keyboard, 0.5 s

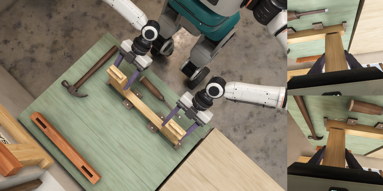R -99 970 272, -49 71 -51, 72 0 -69, 75. L 119 970 64, -49 71 -51, 72 0 -69, 75. Base. Camera 1144, 0 98 21, 100 0 0

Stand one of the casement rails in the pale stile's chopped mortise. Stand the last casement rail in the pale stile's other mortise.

R> f11 x10 L> f12 x10
